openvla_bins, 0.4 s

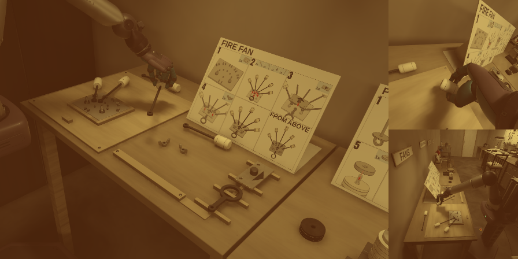R -114 -162 1218, -5 76 64, 99 10 -4, 26, tips 15 25 124, 23 66 125, 6 66 125, -10 42 56, -22 42 51. Base. Camera 612, 7 -85 -53

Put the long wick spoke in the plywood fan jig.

101 94 189 116 202 172 30 128 128 128 128 128 128 128 128 128 128 128 128 128 128 128 128 128 128
